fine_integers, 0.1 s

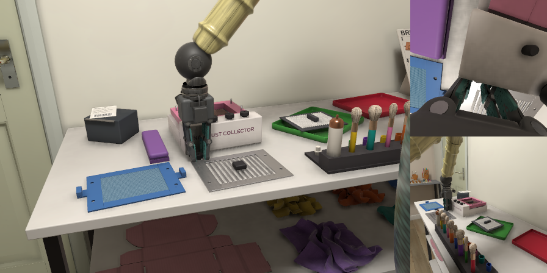R 686 1 23, 0 0 -100, -41 -91 0, 22. Base. Camera 41 513 387, 71 -60 -37, -65 -76 -4
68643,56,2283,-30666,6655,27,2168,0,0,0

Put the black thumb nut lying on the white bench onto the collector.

68421,121,3110,-30668,6650,9,1863,-2,0,-2
